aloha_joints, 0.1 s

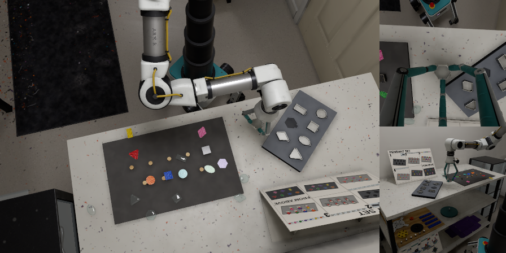R joints 30 40 -55 109 49 -92 26, 472 -196 60, -3 3 -100, 89 46 -1, 36, tips 0 -25 199, 21 12 199, -21 12 199. Torso joints 531. Base. Camera 544 -661 1242, -21 22 -95, 74 67 -1
[0.526, 0.704, -0.964, 1.895, 0.855, -1.611, 0.447, 0.21, 0.000, -0.025, 0.199, 0.021, 0.012, 0.199, -0.021, 0.012, 0.199, 0.531, 0.000, 0.000, 0.000]

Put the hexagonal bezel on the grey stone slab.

[0.604, 0.518, -0.982, 1.725, 0.785, -1.653, 0.618, 0.13, 0.000, -0.016, 0.197, 0.008, 0.004, 0.195, -0.008, 0.005, 0.195, 0.531, 0.000, 0.000, 0.000]
